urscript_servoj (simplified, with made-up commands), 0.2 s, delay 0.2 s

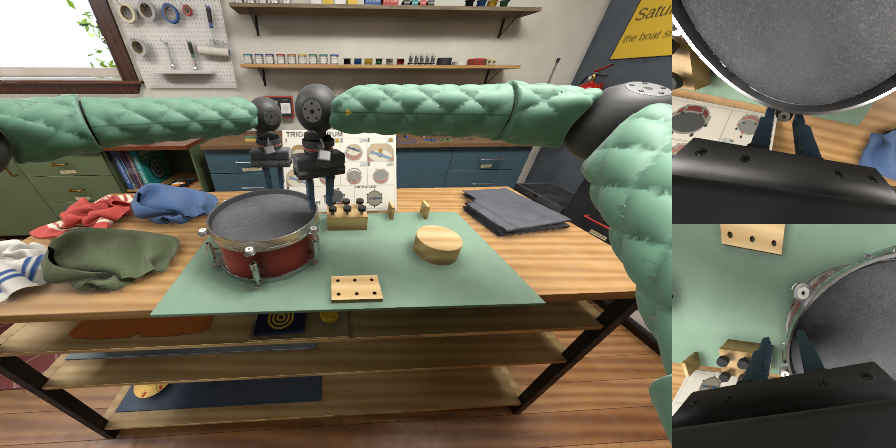R joints 110 25 -93 108 -71 90 -123, 658 51 163, 0 0 -100, -42 91 0, 35. L joints 113 42 -105 96 107 -88 55, 815 204 132, 0 0 -100, -5 100 0, 26. Torso joints 481. Base. Head 1 32. Camera 152 4 421, 84 1 -54, 2 -100 0
right: servoj([1.9279, 0.4439, -1.6206, 1.8841, -1.2376, 1.5692, -2.1446])
right: rq_move(174)
left: servoj([1.9753, 0.7256, -1.8394, 1.6783, 1.8615, -1.5385, 0.9584])
left: rq_move(195)
set_torso([0.481])
set_base([0.000, 0.000, 0.0000])
set_head([0.0172, 0.5574])

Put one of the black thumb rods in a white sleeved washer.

right: servoj([1.8799, 0.5301, -1.6441, 1.8014, -1.3001, 1.5896, -2.5057])
left: servoj([2.0103, 0.7171, -1.8282, 1.6959, 1.8947, -1.5604, 1.0603])
left: rq_move(174)
set_torso([0.482])
set_base([0.000, 0.000, -0.0005])
set_head([0.0202, 0.5574])
